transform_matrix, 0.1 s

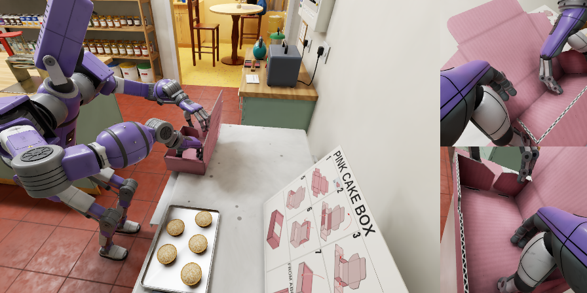R 580 -57 17, 1 0 -100, 67 74 1, 59, tips 15 10 124, 21 84 125, 4 84 125, -12 87 122. L 584 88 62, 36 -34 -87, -74 45 -49, 65, tips 14 -6 124, 21 -86 125, 4 -86 125, -12 -86 122. Base. Camera 777 -663 593, -10 77 -63, 99 13 0
right matrix: -0.739 0.674 0.009 0.580 0.674 0.739 0.003 -0.057 -0.005 0.008 -1.000 0.017; gripper: 0.059; thumb: 0.015 0.010 0.124; index: 0.021 0.084 0.125; middle: 0.004 0.084 0.125; ring: -0.012 0.087 0.122
left matrix: -0.561 -0.744 0.364 0.584 -0.823 0.453 -0.343 0.088 0.090 -0.491 -0.866 0.062; gripper: 0.065; thumb: 0.014 -0.006 0.124; index: 0.021 -0.086 0.125; middle: 0.004 -0.086 0.125; ring: -0.012 -0.086 0.122
base: 0.000 0.000 0.000

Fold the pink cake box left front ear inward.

right matrix: -0.739 0.674 -0.002 0.578 0.674 0.739 -0.006 -0.059 -0.003 -0.006 -1.000 0.002; gripper: 0.062; thumb: 0.015 0.009 0.124; index: 0.021 0.085 0.126; middle: 0.004 0.085 0.125
left matrix: -0.532 -0.824 0.192 0.581 -0.845 0.502 -0.184 0.057 0.055 -0.261 -0.964 0.052; gripper: 0.062; thumb: 0.014 -0.008 0.125; middle: 0.004 -0.086 0.126
